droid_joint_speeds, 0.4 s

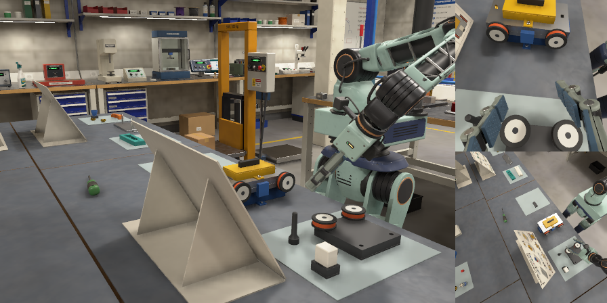R joints -90 74 -69 90 31 79 86, 391 231 140, 0 -66 -75, -93 -27 24, 77. Torso joints 441. Base. Camera 1074 887 442, -52 -82 -26, -84 54 0

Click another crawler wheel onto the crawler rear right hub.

[0.05, 0.20, -0.07, -0.22, 0.22, 0.11, 0.75, 0.45, 0.000, 0.000, 0.000, 0.000]
